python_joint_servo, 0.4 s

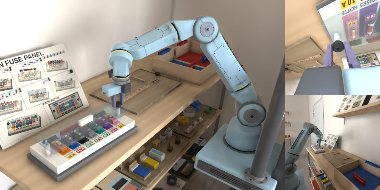R joints -24 33 26 84 -38 78 -137, 475 362 109, 1 0 -100, 20 98 0, 27. Torso joints 424. Base. Camera -170 1140 677, 50 -73 -47, -80 -59 5
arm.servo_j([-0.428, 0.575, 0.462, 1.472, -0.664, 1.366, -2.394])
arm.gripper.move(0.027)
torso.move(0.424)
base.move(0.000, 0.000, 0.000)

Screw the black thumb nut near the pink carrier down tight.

arm.servo_j([-0.554, 0.553, 0.289, 1.471, -0.555, 1.354, -1.608])
arm.gripper.move(0.000)
